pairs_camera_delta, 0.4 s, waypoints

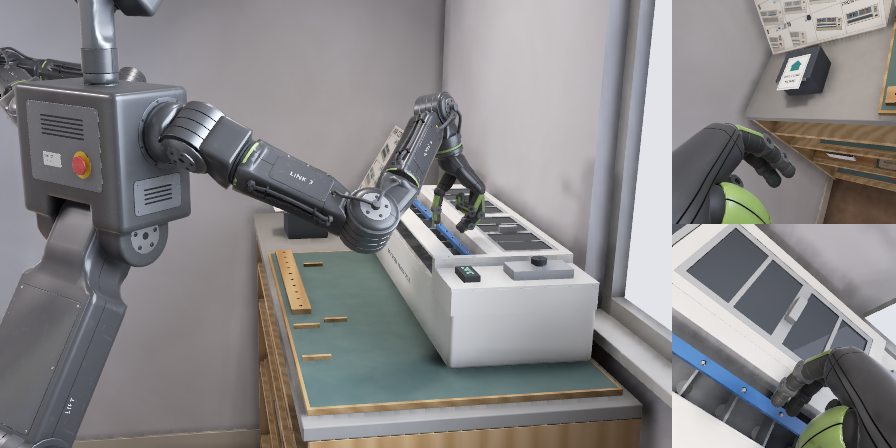R 223 -6 1644, -30 93 20, 94 26 21, 37, tips 15 21 125, 24 72 126, 6 73 125, -10 41 66, -21 39 59. L -391 -142 2009, -1 96 27, -60 21 -77, 47, tips 15 -16 125, 24 -78 126, 6 -78 126, -10 -40 66, -21 -39 59. Base. Camera 639, 1 -97 -26

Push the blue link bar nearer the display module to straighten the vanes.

R: position x=-6 y=+8 z=+9 rotation rx=+0.5 ry=-0.7 rz=+0.7 grip=-1 thumb thumb_x=+0 thumb_y=+0 thumb_z=+0 index index_x=+0 index_y=+0 index_z=+0 middle middle_x=+0 middle_y=+0 middle_z=+0 ring ring_x=+0 ring_y=+0 ring_z=+0 little little_x=+0 little_y=+0 little_z=+0 | L: position x=+0 y=+0 z=+0 grip=-1 thumb thumb_x=+0 thumb_y=+0 thumb_z=+0 index index_x=+0 index_y=-1 index_z=+0 middle middle_x=+0 middle_y=-1 middle_z=+0 ring ring_x=+0 ring_y=+0 ring_z=+0 little little_x=+0 little_y=+0 little_z=+0 | base forward=+0 left=+0 turn_left=+0.0
